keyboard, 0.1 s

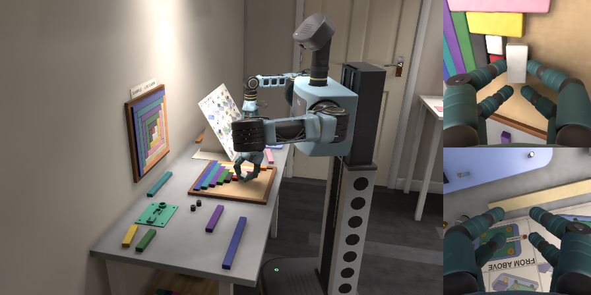R 135 584 1697, 0 100 0, -48 0 -88, 28, tips 19 -22 131, 19 22 131, -19 23 131, -19 -23 131. L 77 638 1245, -34 93 9, 90 36 -24, 19, tips 18 17 131, 19 -18 131, -19 -12 129, -19 13 129. Base. Camera 675, -1 38 92, 100 1 0

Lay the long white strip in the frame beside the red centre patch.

L> a1 f1 w1 x15
